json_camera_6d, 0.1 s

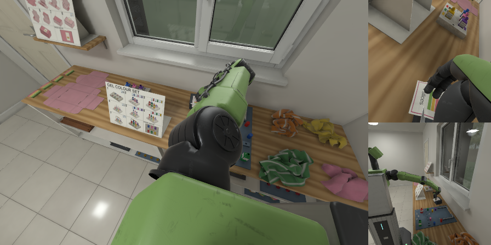R 138 -151 884, 6 60 79, -95 -22 24, 52, tips 15 13 124, 24 80 126, 7 81 125, -10 40 66. Base. Head -72 56. Camera 1524, 0 -56 -83
{"arm": {"position": [0.138, -0.151, 0.884], "rotation": [-0.319, 0.766, -0.558, -0.946, -0.219, 0.239], "gripper": 0.052, "thumb": [0.015, 0.013, 0.124], "index": [0.024, 0.080, 0.126], "middle": [0.007, 0.081, 0.125], "ring": [-0.010, 0.040, 0.066]}, "base": [0.000, 0.000, 0.000], "head": [-1.257, 0.977]}

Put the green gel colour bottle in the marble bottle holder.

{"arm": {"position": [0.137, -0.151, 0.885], "rotation": [-0.318, 0.766, -0.559, -0.946, -0.218, 0.240], "gripper": 0.053, "thumb": [0.015, 0.013, 0.124], "index": [0.024, 0.081, 0.126], "middle": [0.007, 0.081, 0.125], "ring": [-0.010, 0.040, 0.065]}, "base": [-0.056, 0.000, 0.001], "head": [-1.256, 0.977]}
